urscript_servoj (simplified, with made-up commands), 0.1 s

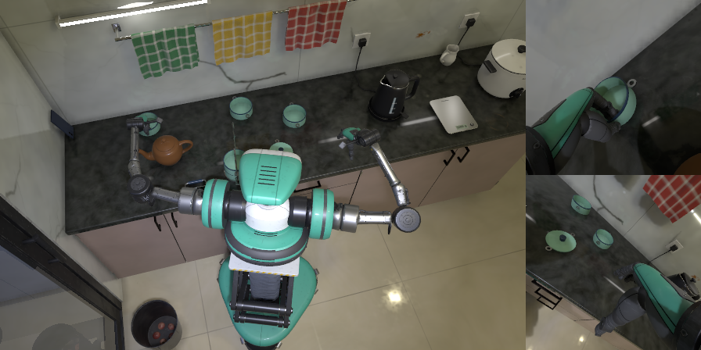R joints 67 98 -23 126 -73 75 -170, 419 -298 1045, 0 1 -100, 90 43 1, 96, tips 15 -12 123, 21 106 124, 4 106 125, -13 107 122, -28 104 102. L joints 63 89 -48 75 84 -55 7, 527 640 881, 0 0 -100, -94 -33 0, 0, tips 14 -38 124, 24 -49 125, 6 -51 125, -10 -40 58, -22 -40 53. Torso joints 162. Base. Camera -648 -70 2518, 52 6 -85, 11 -99 -1
right: servoj([1.1645, 1.7079, -0.3949, 2.2047, -1.2738, 1.3014, -2.9628])
right: rq_move(0)
right: set_thumb([0.015, -0.012, 0.123])
right: set_index([0.021, 0.106, 0.124])
right: set_middle([0.004, 0.106, 0.125])
right: set_ring([-0.013, 0.107, 0.122])
right: set_little([-0.028, 0.104, 0.102])
left: servoj([1.0996, 1.5453, -0.8293, 1.3107, 1.4746, -0.9559, 0.1186])
left: rq_move(255)
left: set_thumb([0.014, -0.038, 0.124])
left: set_index([0.024, -0.049, 0.125])
left: set_middle([0.006, -0.051, 0.125])
left: set_ring([-0.010, -0.040, 0.058])
left: set_little([-0.022, -0.040, 0.053])
set_torso([0.162])
set_base([0.000, 0.000, 0.0000])

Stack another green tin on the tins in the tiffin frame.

right: servoj([1.1650, 1.7097, -0.3959, 2.2050, -1.2726, 1.3001, -2.9636])
left: servoj([1.1024, 1.5599, -0.8232, 1.3305, 1.4661, -0.9508, 0.1296])
left: rq_move(254)
left: set_thumb([0.019, -0.070, 0.107])
left: set_index([0.019, -0.034, 0.118])
left: set_middle([0.005, -0.035, 0.115])
left: set_ring([-0.010, -0.041, 0.057])
left: set_little([-0.021, -0.041, 0.052])
